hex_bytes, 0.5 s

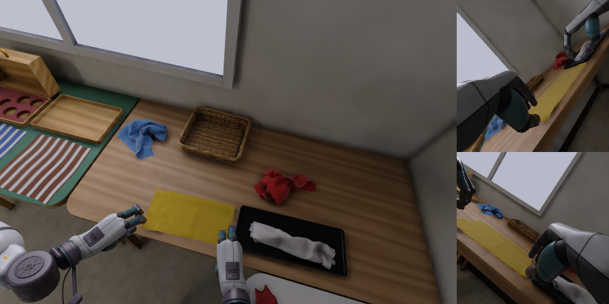R 39 722 166, -1 84 54, 1 -54 84, 21, tips 21 37 153, 30 79 154, 6 78 154. L -242 721 218, 28 84 47, -61 53 -58, 21, tips 22 -37 153, 30 -79 154, 6 -79 154. Base. Camera 777, 6 81 58, 100 -7 0

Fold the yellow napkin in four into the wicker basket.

7F584876888480A7EED188008008008008008008008008007EA7F07DB7E480680FD26800800800800800800800800800800800800
